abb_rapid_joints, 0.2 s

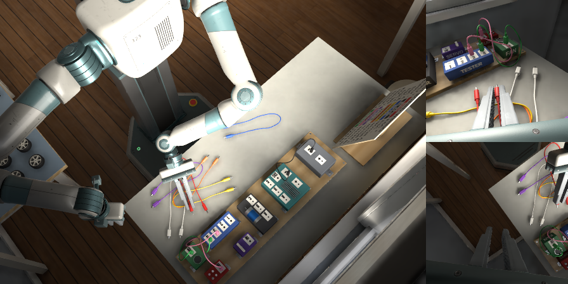R joints 112 84 -122 124 -94 80 -96, 424 -483 208, 0 1 -100, 70 71 1, 22. L joints 62 -11 -119 93 4 -82 -73, 508 -254 34, 75 -33 -57, -40 -91 0, 11. Torso joints 800. Base. Camera 937 -375 1589, -33 21 -92, 68 73 -7
T_ROB_R: MoveAbsJ [112.4,84.4,-122.2,123.6,-93.7,80.3,-96.5], vmax, fine, tool0;
T_ROB_R: g_MoveTo 21.7;
T_ROB_L: MoveAbsJ [62.1,-11.4,-119.0,93.4,3.7,-81.9,-72.6], vmax, fine, tool0;
T_ROB_L: g_MoveTo 10.9;
Set_torso [800.4];
Set_base [0.0,0.0,0.0];

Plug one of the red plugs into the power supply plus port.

T_ROB_L: MoveAbsJ [65.6,-10.7,-110.8,99.2,11.9,-89.0,-77.3], vmax, fine, tool0;
T_ROB_L: g_MoveTo 0.0;
Set_base [0.0,0.1,0.0];
